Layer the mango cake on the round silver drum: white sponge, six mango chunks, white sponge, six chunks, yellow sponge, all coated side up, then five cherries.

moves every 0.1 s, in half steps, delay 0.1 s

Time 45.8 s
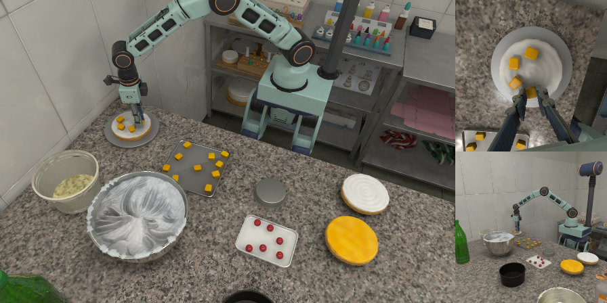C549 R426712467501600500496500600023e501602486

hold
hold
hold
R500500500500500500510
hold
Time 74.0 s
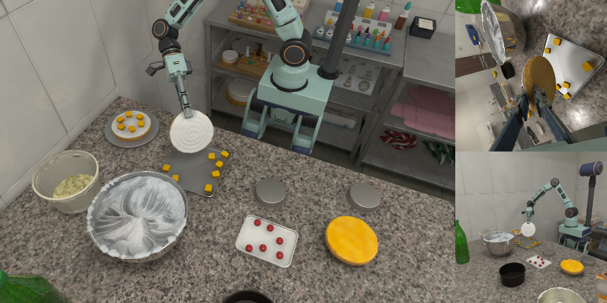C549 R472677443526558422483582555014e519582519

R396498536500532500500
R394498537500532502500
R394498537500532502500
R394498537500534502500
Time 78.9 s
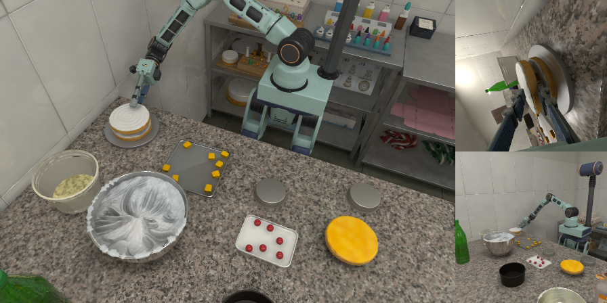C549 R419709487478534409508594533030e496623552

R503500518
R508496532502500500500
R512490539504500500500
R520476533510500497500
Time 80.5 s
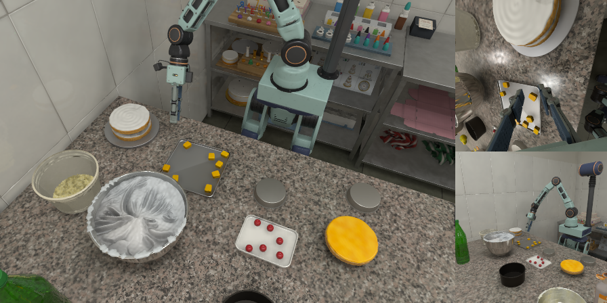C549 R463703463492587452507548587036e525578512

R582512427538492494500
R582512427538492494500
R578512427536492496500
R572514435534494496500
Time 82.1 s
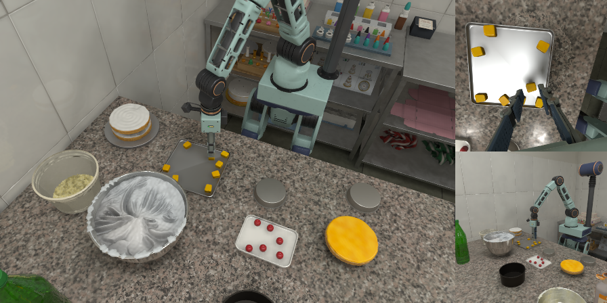C549 R494713435500600500498500600036e537578478

R500538500500498500500
R500532500
R500520500
R500510500
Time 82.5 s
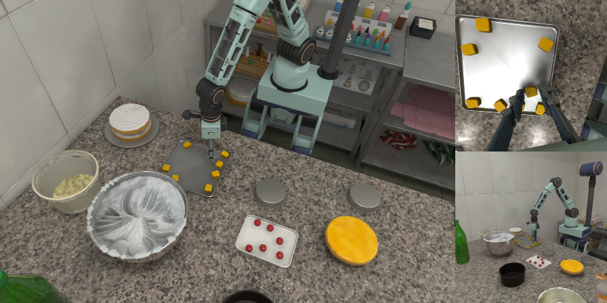C549 R494720435500600500497500600036e533581474

hold
hold
R500498500498500500486
hold
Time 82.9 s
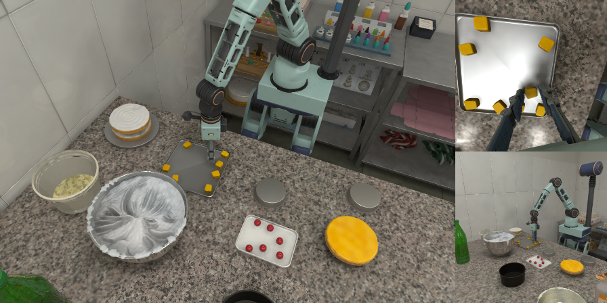C549 R494720435500600500497500600036e533582474

hold
hold
hold
R500490500
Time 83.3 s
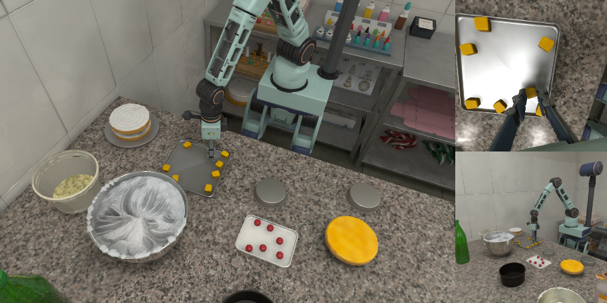C549 R494720435500600500497500600023e533582474

R498476500
R494460502
R488452507
R484460507
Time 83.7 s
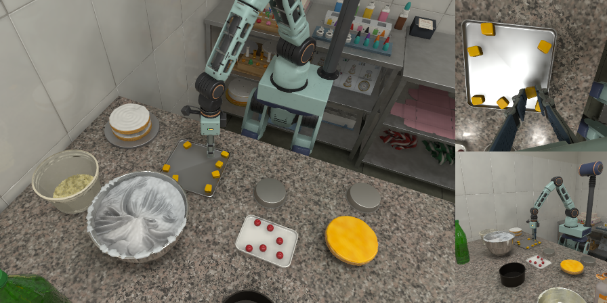C549 R494714435500600499497501600023e535580477

R486474507
R492490502
R498498500
hold
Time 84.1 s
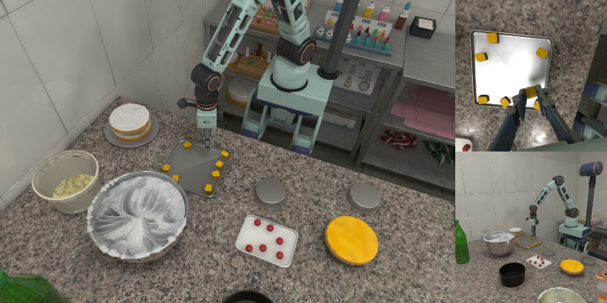C549 R491709436500600499497501600023e537578480

hold
R486496505
R467494514
R441490526
R420486533
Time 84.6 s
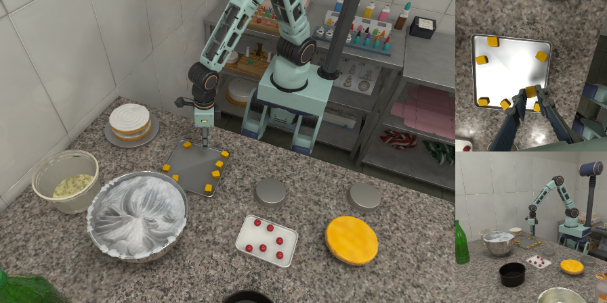C549 R488708438500600500497500600023e535578480

R406484540
R400482542
R398482542
R398482542
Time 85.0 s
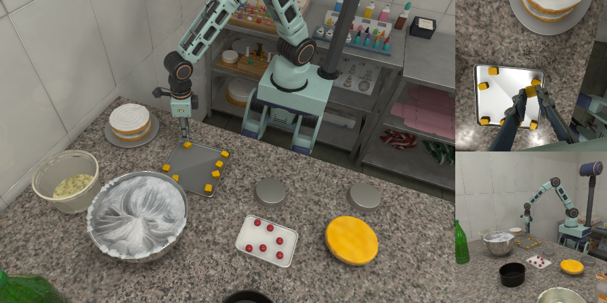C549 R468705446500600500497500600023e527581483

R400482542
R400482544
R398482544502500500500
R400482542
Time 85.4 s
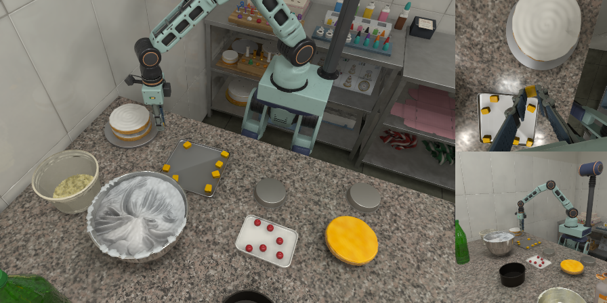C549 R446700455500600500497500600023e516588485

R398482540500500502500e441548520
R398482540
R398484542
R406488538
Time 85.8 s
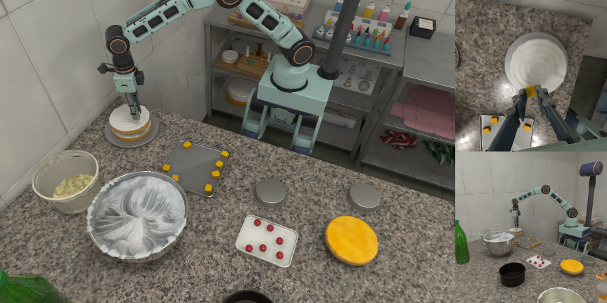C549 R423696464501600500497500600023e502599488

R422502533
R443518523
R467532512
R486538503
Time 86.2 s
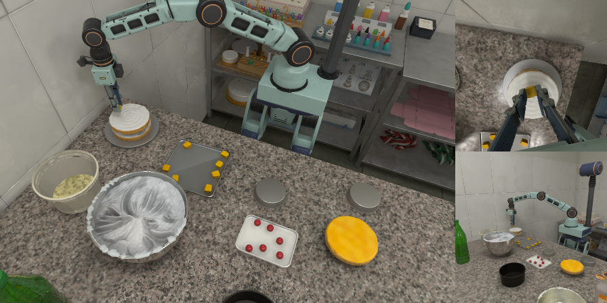C549 R406697472501600500497500600023e491616491

R496530500
R500516500
R500508500
hold
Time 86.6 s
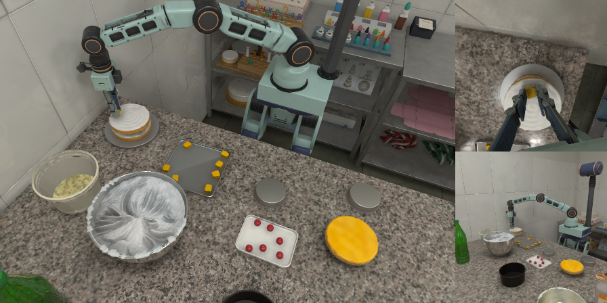C549 R405703472500600500497500600023e489619491

hold
hold
R500500500500500500509
hold
hold
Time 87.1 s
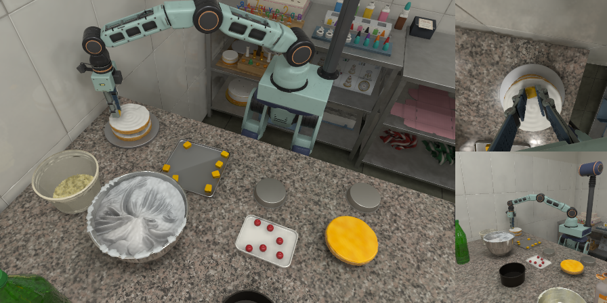C549 R405703472500600500497500600025e489619491

hold
R500494500
R500482500
R504468496
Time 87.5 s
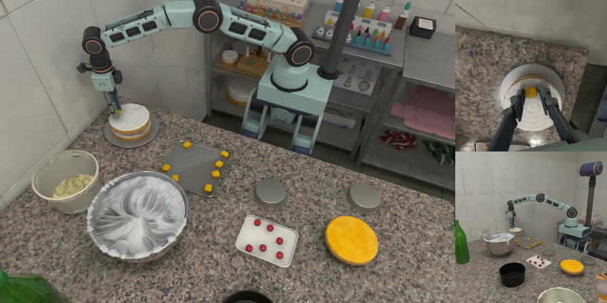C549 R405703472500600500497500600032e489619491

R509458489
R521458479500502500500
R536468466500506500500
R549484449500510500500
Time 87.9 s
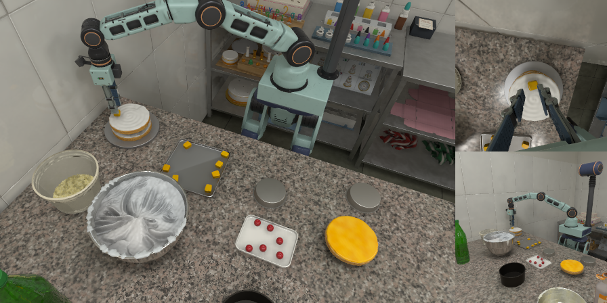C549 R407695470500600500498500600032e492614490

R562506434500510500500
R570520428502512498504
R574524425500512498500
R574526425500512500500
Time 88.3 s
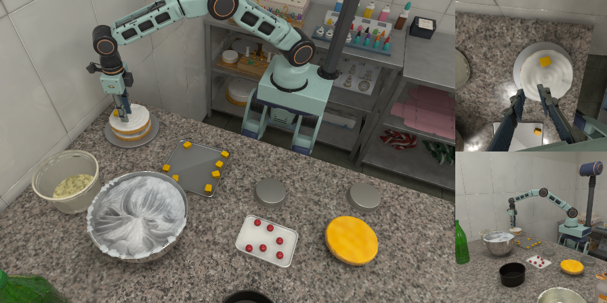C549 R420695456500600500506500600033e500604483

R576526425500512500500
R574526425500512500500
R573526423500512500500
R572526428500512500500
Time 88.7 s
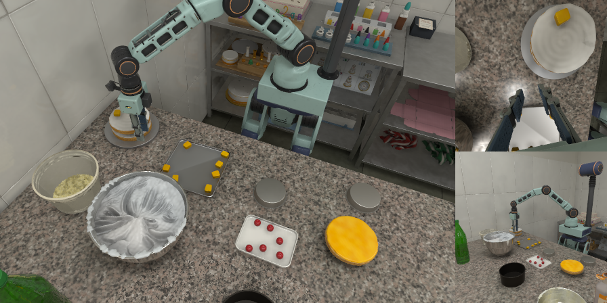C549 R437701440500600500515500599036e510598475

R572528428500512498500
R562528438500510498500
R547526451500508500500
R532522468498506500500
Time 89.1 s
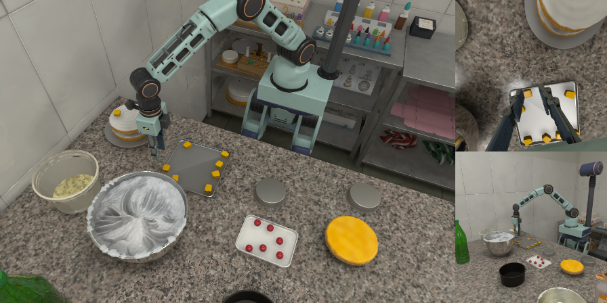C549 R452707425500600501523499597036e516596467

R517516483
R506510494
R502504498
hold
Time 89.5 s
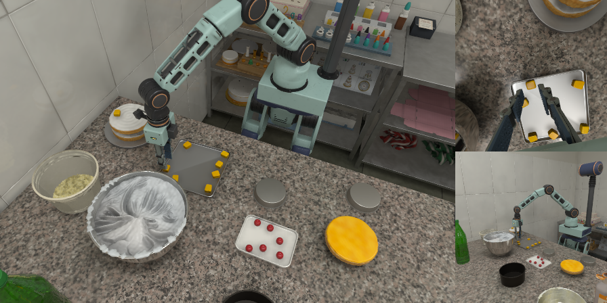C549 R457711420500600500526500597036e518597464

R500500500
hold
R500506500
R500514502
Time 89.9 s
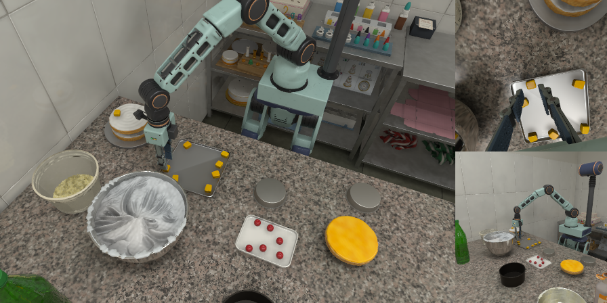C549 R457711420500600500526500597036e518597464

R500526502
R500536502e484516497
R500536500
R500526500
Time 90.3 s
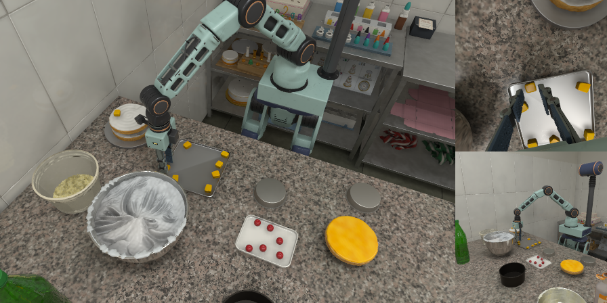C549 R457717420500600500526500597036e516599464

R500516500
hold
hold
R500498500500500500485
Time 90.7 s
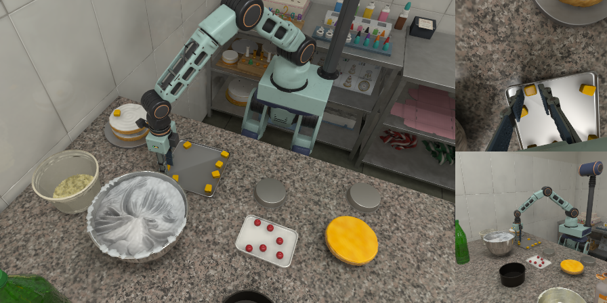C549 R457720420500600500526500597036e515601463

hold
hold
hold
R500498500
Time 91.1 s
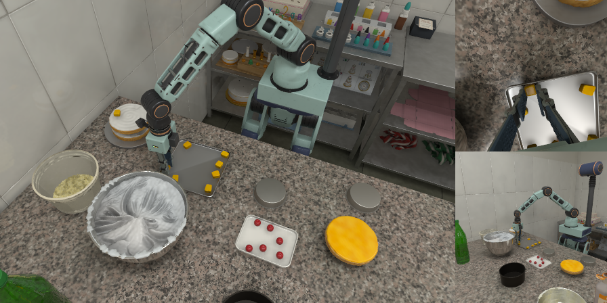C549 R457720420500600500526500597022e515601463

R500490500
R498478500
R494462504
R491452511
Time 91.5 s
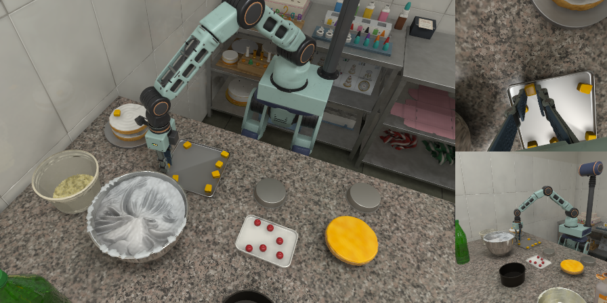C549 R456717420500600500526500597022e515600464

R491458513
R493474510
R496490506
hold
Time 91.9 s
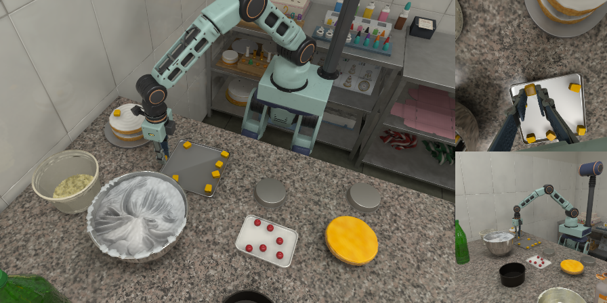C549 R455709423500600500526500597022e517596466

hold
R500500500
R496500502
R485494513500502500500
R472490526
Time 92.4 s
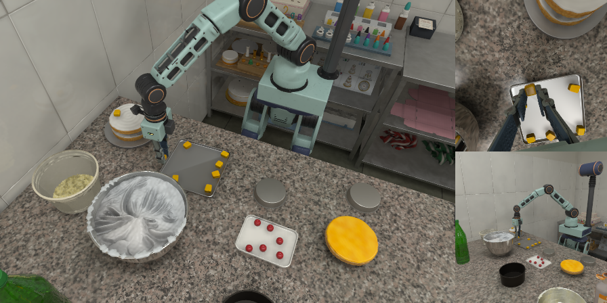C549 R454709423500600500526500597022e517596467

R451482545500504500500
R432476560500504500500
R422472569500504500500
R418472571500504500500
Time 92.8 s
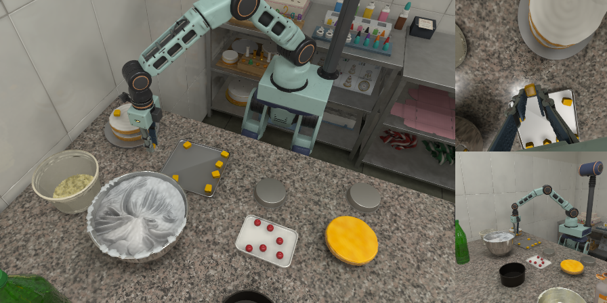C549 R442704434500600500529500596022e512597471

R418472571500504500500
R420472571500506500500
R420472571
R420474569500504502500
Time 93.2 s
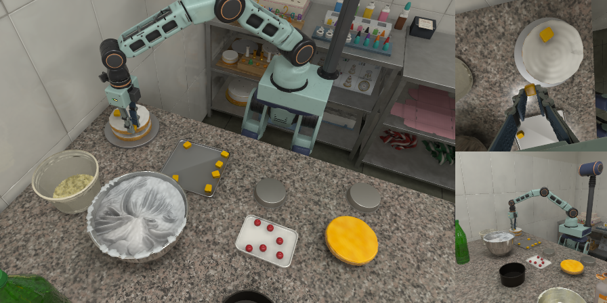C549 R424698450501600500532500595022e504603478

R433488558500504502500
R449506545500504500500
R470528526
R487542511
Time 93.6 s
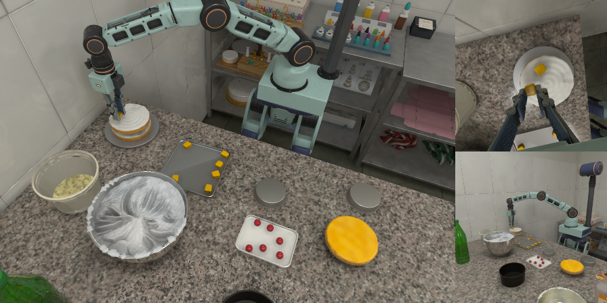C549 R410697461501600500535500594022e494613483

R498534502
R500522500
hold
hold
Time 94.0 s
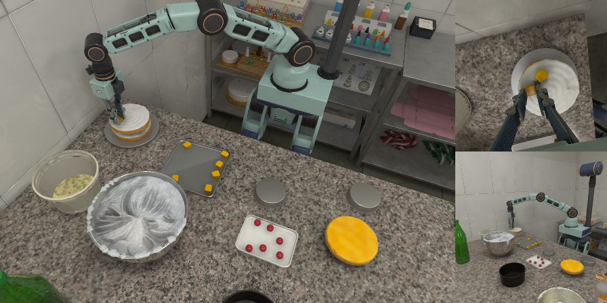C549 R409703462501600500535500594022e492616484

hold
R500500500500500500510
hold
hold
hold
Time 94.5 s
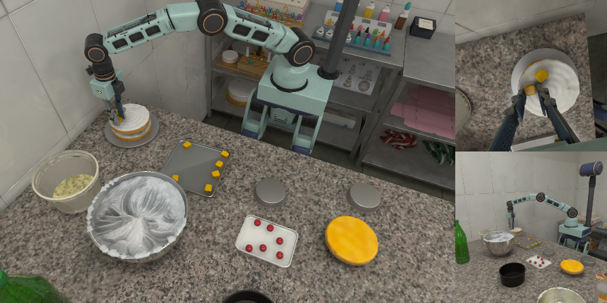C549 R409703462500600500535500594032e492616484

R500498500
R500484500
R502466498
R506448494500496500500
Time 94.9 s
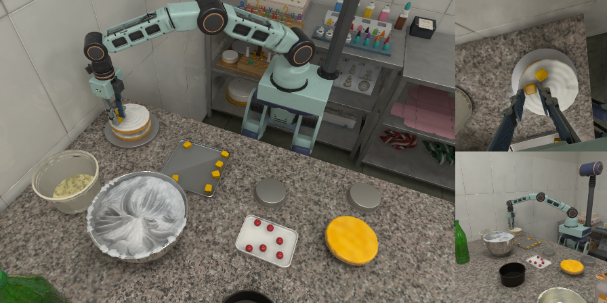C549 R409701462501600500535500594032e492616484

R511440487500490500500
R523462479500480500500
R532488470500470500500
R538506464500464500500
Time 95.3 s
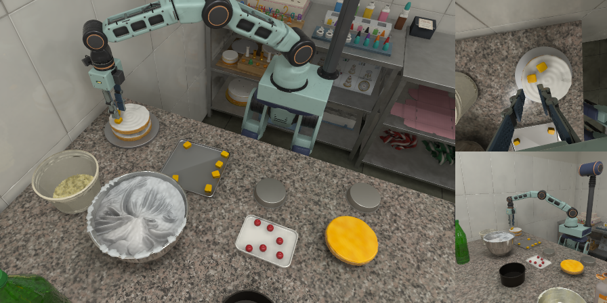C549 R413691458500600500524500597032e496611483

R540510460500462500503
R540514460502462500500
R540514460500462500500
R542514461500462498500
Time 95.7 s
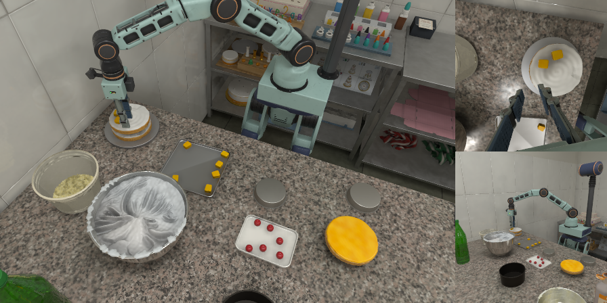C549 R422694450500600501495499600035e501604480

R542514461500462498500
R542514459500462500500
R542514459500462500500e514486499
R542512459500462500500e512488499
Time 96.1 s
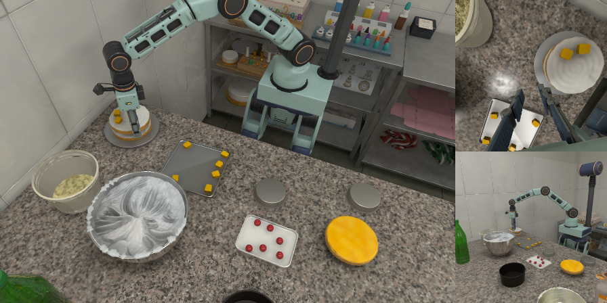C549 R431697441500600501466499594035e505600478

R540514464500464498500e512490493
R540514462500462498500
R540514460500462500500
R540514460500462500500
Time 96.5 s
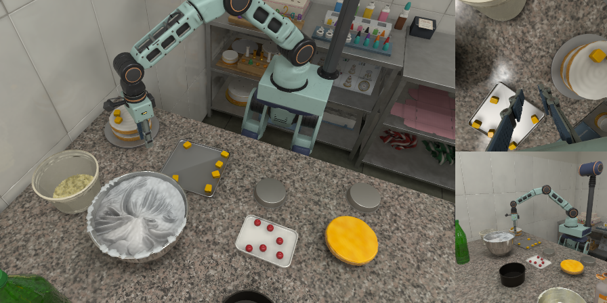C549 R440700432500600501440499580035e508598477

R542512459498462498500
R542514459498462498500
R542514461500464500500
R542514459500462500500
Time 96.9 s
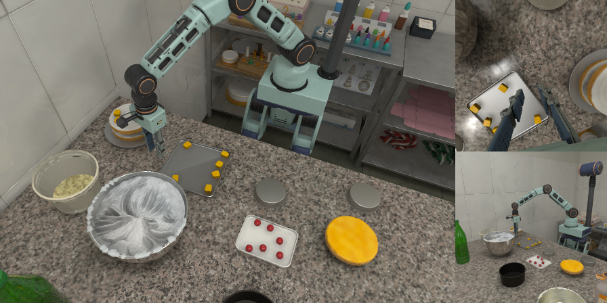C549 R449703424500600500420500560035e510597475

R540514462500462500500
R540514462500462500500
R540514462500464500500
R536516464500466498500
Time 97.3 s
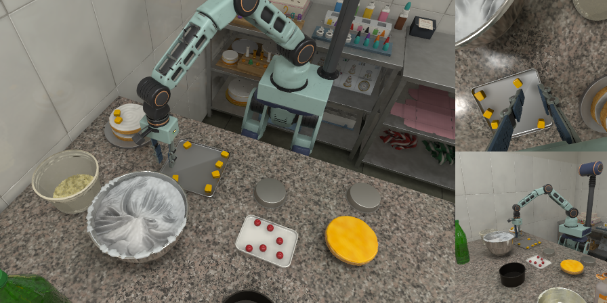C549 R459706415499600501406499534035e512597472

R530520470500472498500
R519522481500482500500
R511516491500492500500
R504508498
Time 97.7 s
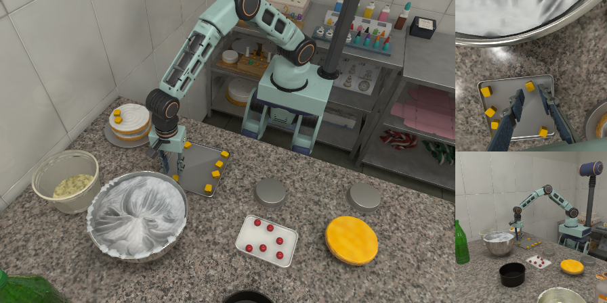C549 R464711409500600501401500517035e513598469

hold
R500500500
R500500500
R500502500500498500500
R500508502498492500500
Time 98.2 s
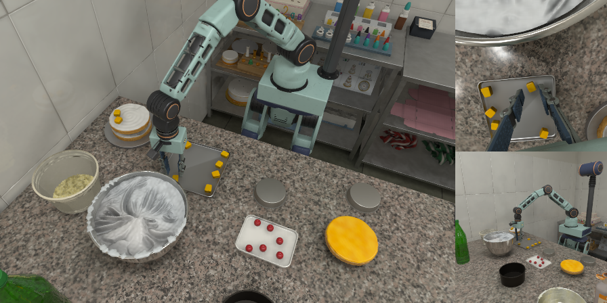C549 R464711409500600501401500516035e513599468

R500516504498488500500
R500528504500488500500
R500538502500490500500
R500536502500494500500
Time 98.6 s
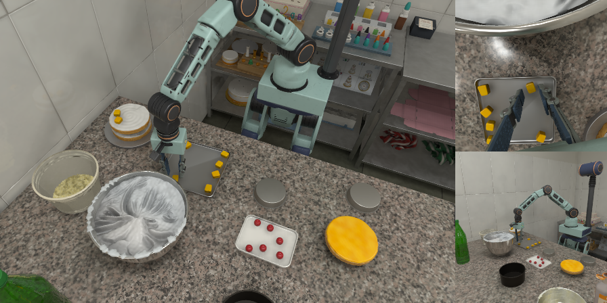C549 R464715410500600500400500509035e511600469

R500524502
R502512502
hold
hold
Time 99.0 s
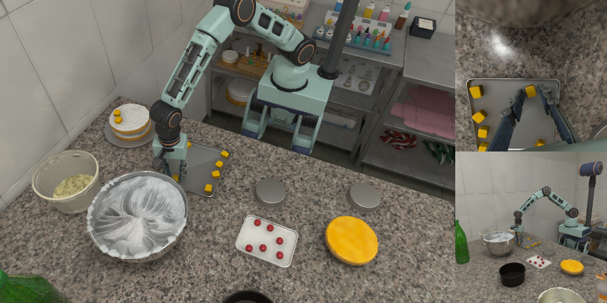C549 R465720410500600500400500506035e510602468

R498500500500500500482
hold
R500500500
hold
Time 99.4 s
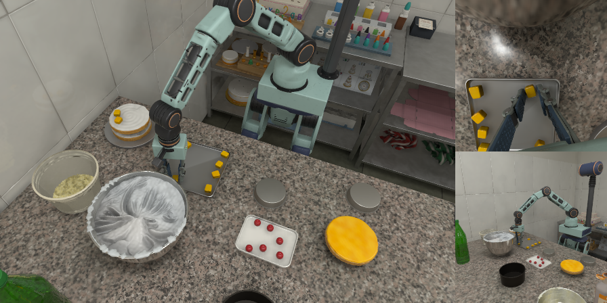C549 R464721410500600500400500506023e510602468

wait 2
R500498500
R500488500
R498476500
R494462504
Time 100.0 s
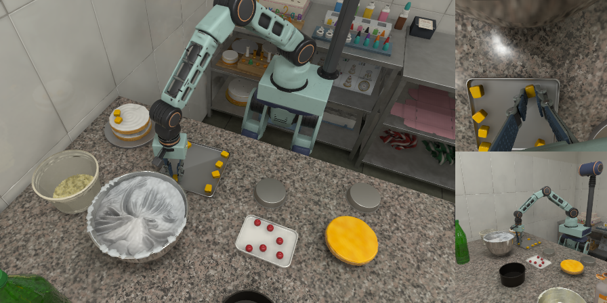C549 R465719410500600500400500506019e510602468

R491452511
R491458513
R493474512
R494490506
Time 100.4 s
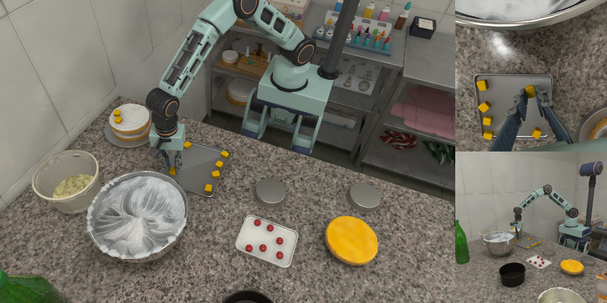C549 R463711412500600500400500506019e512598471

hold
R500500500
hold
R498500502
R491496509
